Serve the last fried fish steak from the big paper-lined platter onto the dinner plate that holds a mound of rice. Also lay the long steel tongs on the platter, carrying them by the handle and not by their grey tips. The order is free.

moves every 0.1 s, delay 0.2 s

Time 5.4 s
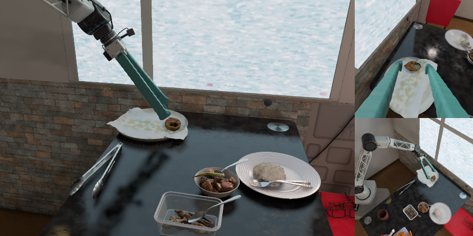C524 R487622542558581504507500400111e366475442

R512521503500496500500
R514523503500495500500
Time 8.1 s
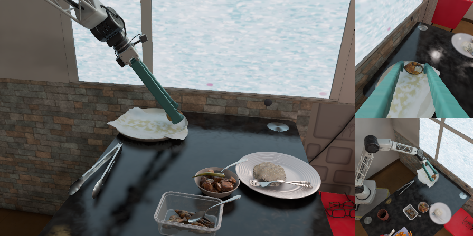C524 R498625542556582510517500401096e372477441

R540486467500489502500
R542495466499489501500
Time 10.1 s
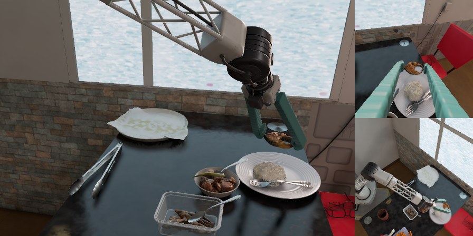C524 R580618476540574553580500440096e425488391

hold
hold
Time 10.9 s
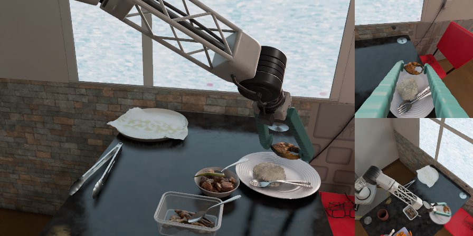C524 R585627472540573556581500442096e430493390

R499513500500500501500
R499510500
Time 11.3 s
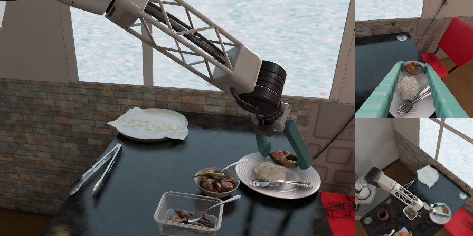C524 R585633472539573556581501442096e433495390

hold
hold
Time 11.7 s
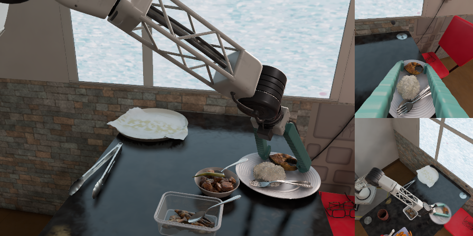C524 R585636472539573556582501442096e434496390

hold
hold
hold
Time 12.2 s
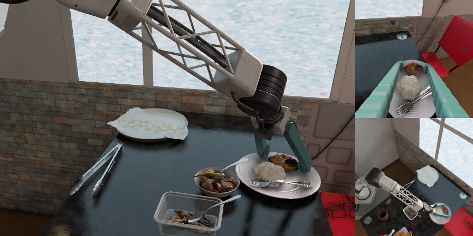C524 R585635472539573556582501442108e434496390

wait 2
R498490498
R497478496
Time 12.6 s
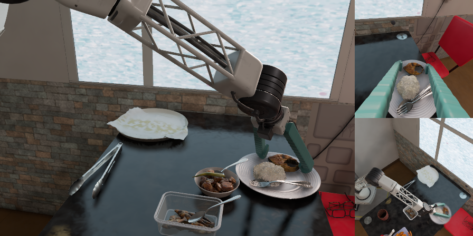C524 R585635472539573556582501442112e434496390

R493465494
R488460494499499500500
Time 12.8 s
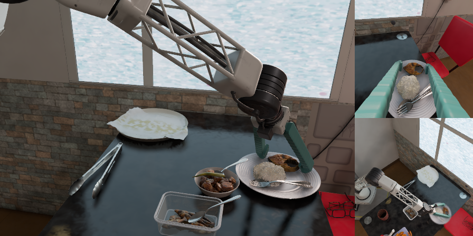C524 R585634472539573556582501442112e433495390

R478457492499498500500
R468461491499497501500
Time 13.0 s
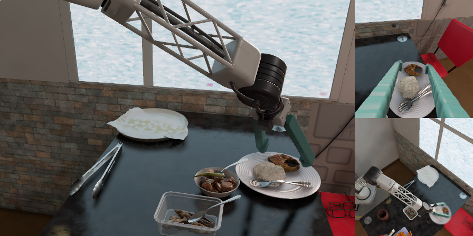C524 R584627471539573556581501442112e430492389

R458470491498495502500
R453479492498495502500
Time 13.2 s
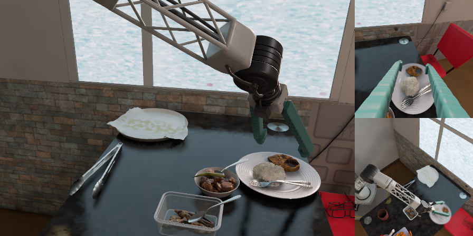C524 R579618469539573556582500443112e424487387

R449489494498495502500
R447494494498495502500
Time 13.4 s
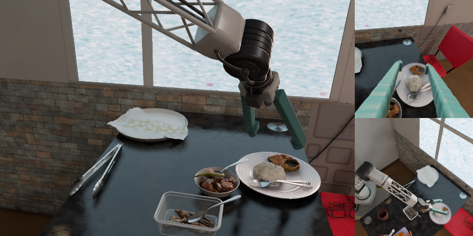C524 R571611467537574556584500445112e416482385

R445498495497495503500
R445499495497494503500
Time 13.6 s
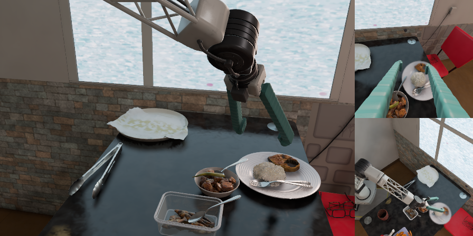C524 R560608465535575557585500447112e408476384

R446500495497494503500
R447501494498495503500
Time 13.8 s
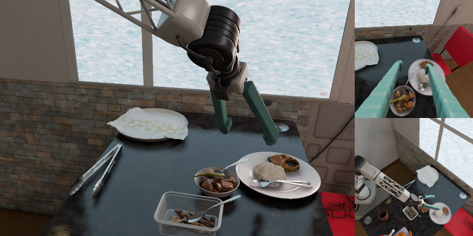C524 R549608464533576557587500450112e400472382

R446501495498495502500
R445501494497494502500
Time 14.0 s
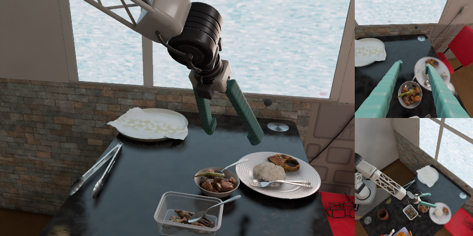C524 R537608463531577556588499453112e393468381

R446500495497494503500
R447500494497494503500
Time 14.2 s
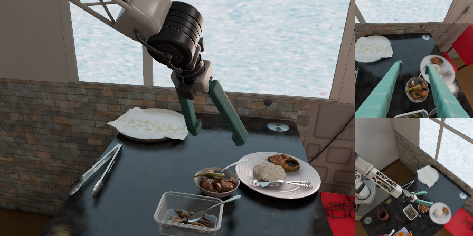C524 R526608461529577557590499455112e385464380

R446500494497494503500
R446499494497495503500
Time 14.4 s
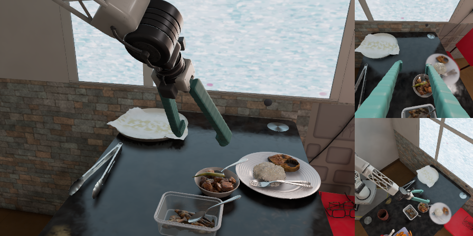C524 R517608460527578556591498458112e377461378

R446500495498495503500
R446500495498495502500
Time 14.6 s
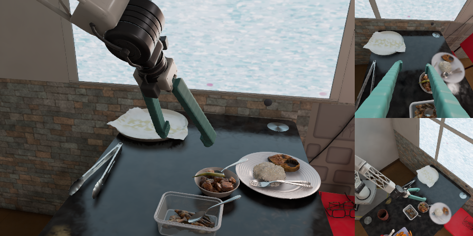C524 R503608459524579556592499462112e369459377

R447501495497494502500
R447501495497494503500
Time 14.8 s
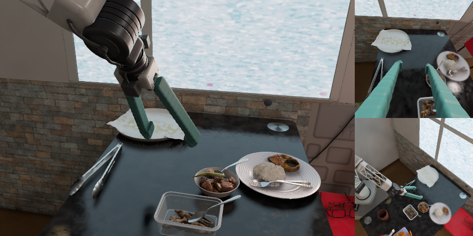C524 R491608457522580556593499464112e360456375

R447505495497495503500
R447508496498495502500
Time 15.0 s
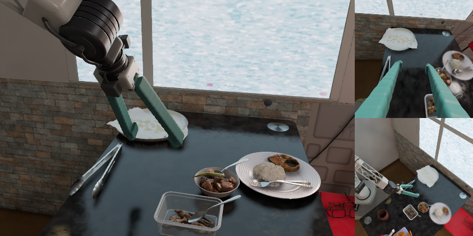C524 R480608456520581555595498468112e352455374

R448512498498494502500
R451516499497494502500
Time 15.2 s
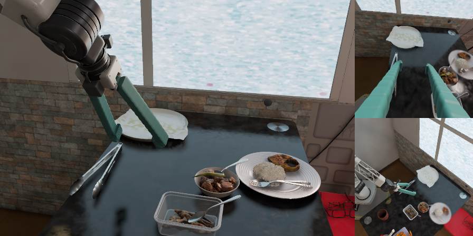C524 R471608455518582555595499470112e344453372

R458520501497495502500
R465521502498496502500
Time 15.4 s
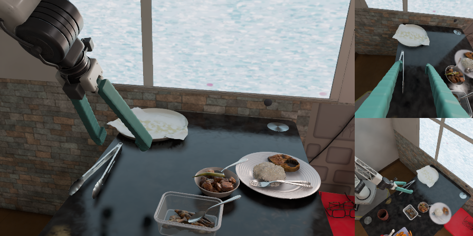C524 R457611454516582554597498474112e337452371

R474522502
R480518503499498502500
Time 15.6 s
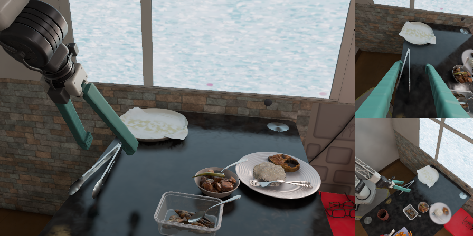C524 R450614454515583553597498476112e332452370

R489511502
hold
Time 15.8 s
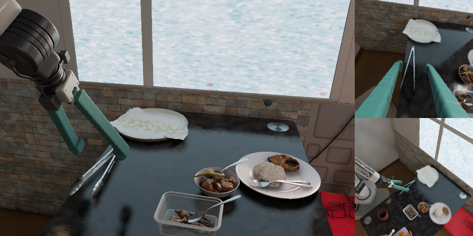C524 R442620455513584553598498478112e331452370

hold
hold
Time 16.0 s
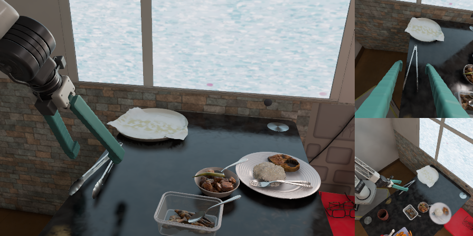C524 R439623455512584552598499479112e332452370

R501509505500500501470
R502519510
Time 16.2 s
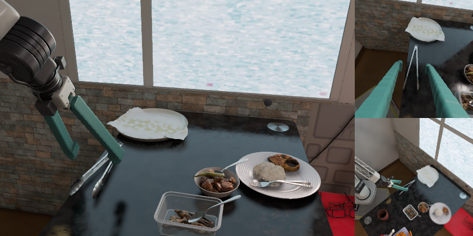C524 R439623455512585552598499479112e332452371

R503524513501501501500
R502523512501501500500
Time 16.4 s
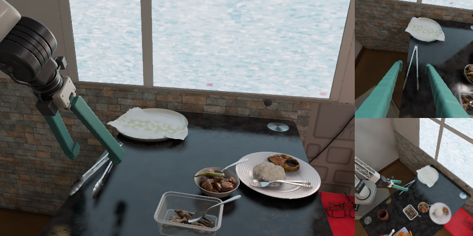C524 R439623455511585552598499480112e334452371

R502521511
R501518510
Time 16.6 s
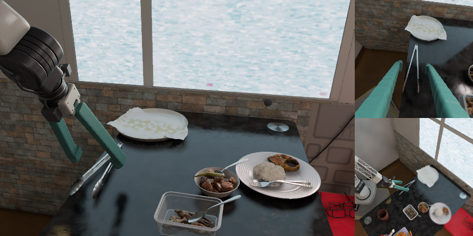C524 R440629459511585552598501479108e339453373

R501513508
R501510505
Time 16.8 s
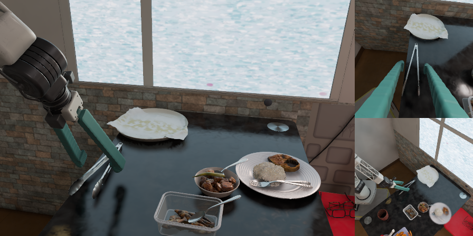C524 R440634461511585552598501479092e344453375

R500505502
hold
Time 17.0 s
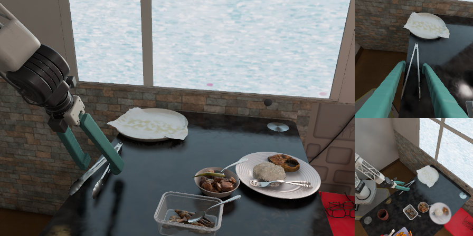C524 R441637463511585552598501479082e347454377

hold
hold
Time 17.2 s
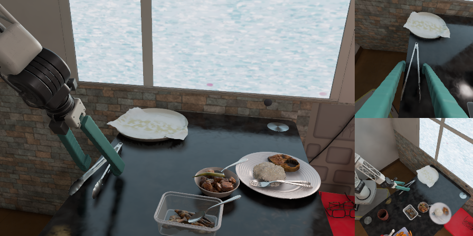C524 R441639464511584553598501479082e348454378

R500500500500500500460
R500500500500500500460
R500500500500500500460
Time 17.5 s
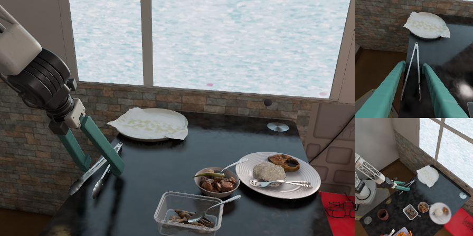C524 R441638464511584553598500479082e348454378

R500500500500500500460
R500500500500500500460
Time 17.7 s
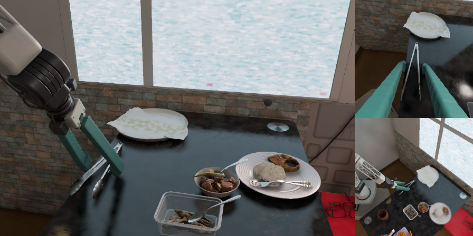C524 R441639464511584553598500479076e348454378

R500500500500500500460
R500499500500500500460
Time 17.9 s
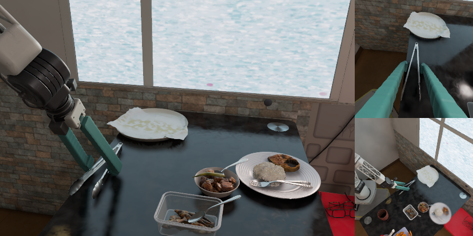C524 R441639464511584553598500479064e348454378

R500500500500500500490
R500500500500500500490
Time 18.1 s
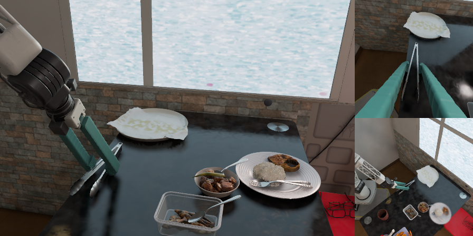C524 R441639464511584553598500479047e348454378

R500500500500500500490
R500499500500500500490
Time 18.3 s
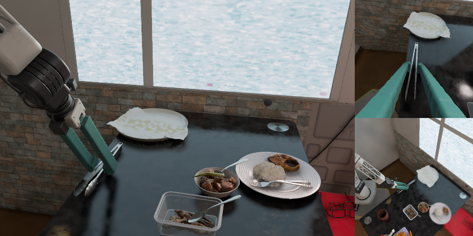C524 R441639464511584553598500479026e348454378

R500499500500500500492
R500500500500500500493
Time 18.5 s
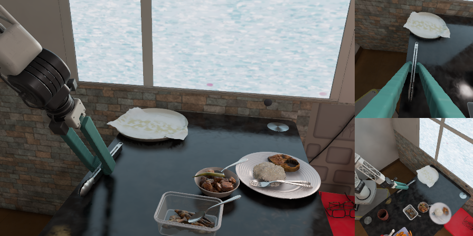C524 R441639464511584553598500479015e348454378

R500500500500500500494
R500500500500500500494
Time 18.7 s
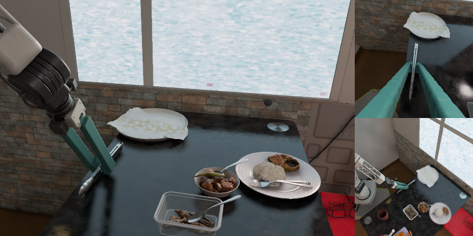C524 R441638464511584553598500479013e348454378

R500499500500500500494
hold
hold
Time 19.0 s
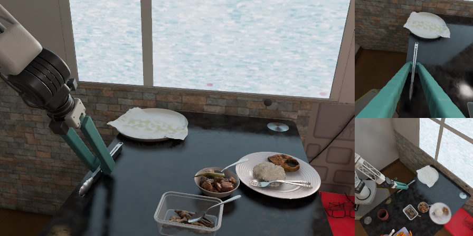C524 R441639464511584553598500479012e348454378

hold
R500492501
R501482502
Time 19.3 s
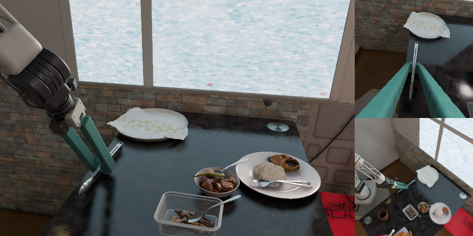C524 R441638464511584553598501479012e348454378

R502473504
R503468505500501500500
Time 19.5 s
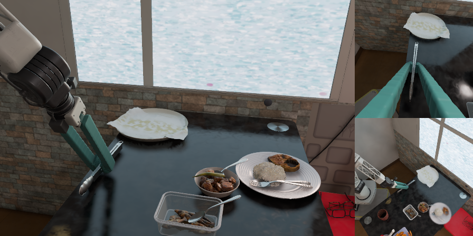C524 R441637464511584553598501478012e347454377

R502468505
R501472505
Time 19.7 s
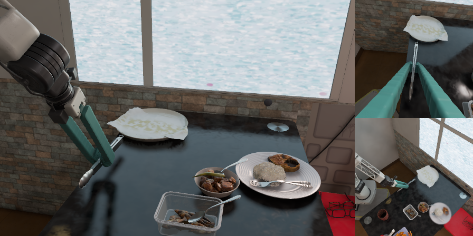C524 R441630465511585552598500478012e343453376

R501484503
hold
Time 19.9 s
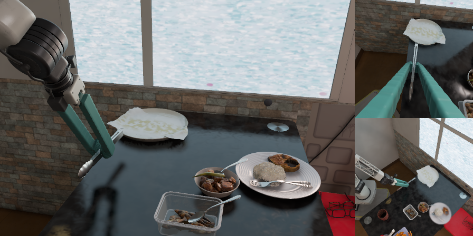C524 R442624466512585552597500477012e338452374

R501499500
R500499499500500499500
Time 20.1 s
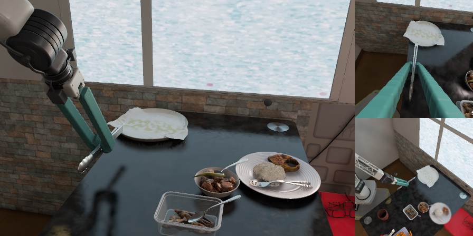C524 R442621466512585552597500478012e336452373

hold
R500500500
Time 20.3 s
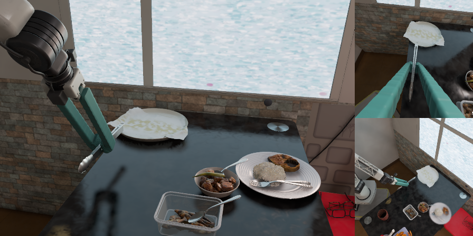C524 R442621466512584552597501477012e336452373

R501499502
R504495510
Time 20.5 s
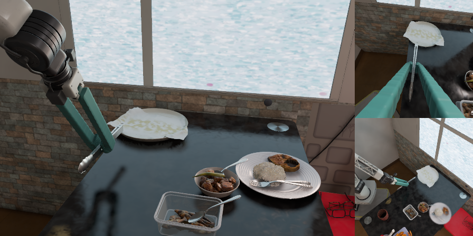C524 R442621466512584552597500477012e335452373

R508491521501500500500
R513488533
